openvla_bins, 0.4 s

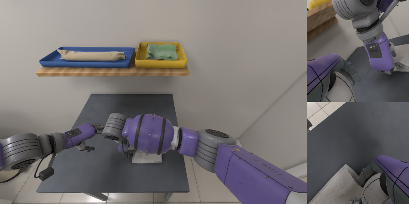R -65 212 543, 65 37 66, -74 47 47, 14, tips 15 32 124, 21 62 126, 4 61 125, -13 62 122. L -229 166 491, 16 55 82, -62 70 -35, 50, tips 15 -14 124, 21 -79 125, 4 -80 125, -13 -80 121. Base. Head 0 45. Camera 561, 0 -71 -70

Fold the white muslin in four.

112 129 129 128 128 128 38 128 128 128 128 128 128 128 128 128 128 128 128 128 128 128 128 128 128 134 128 128 128 128 128 128 128 128 128 128 128 128 128 128 128 128 128
